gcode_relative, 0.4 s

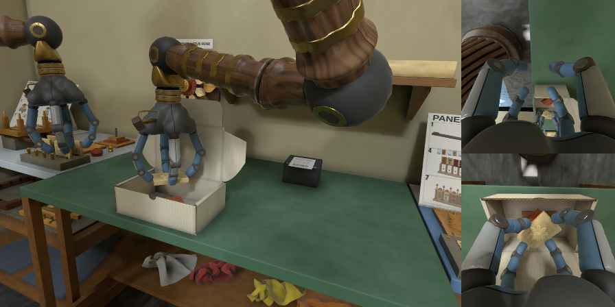R 546 9 110, 0 0 -100, 69 72 0, 51, tips 0 -34 179, 50 -1 178, 0 37 179, -50 -1 178. L 491 301 156, 0 -14 -99, 70 71 -10, 68, tips 0 44 179, 43 0 179, 0 -44 179, -43 0 178. Base. Camera -14 -394 360, 89 38 -27, 40 -91 4

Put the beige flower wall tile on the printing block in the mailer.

T1 G91 G1 X5.1 Y-0.6 Z-23.1 A0.0 B0.0 C0.0 S36.2
T1 M100 (thumb) 0.0 -1.2 -0.3
T1 M100 (index) -0.5 -1.1 -0.7
T2 G91 G1 X0.0 Y0.0 Z0.0 A0.0 B0.0 C0.0 S68.3
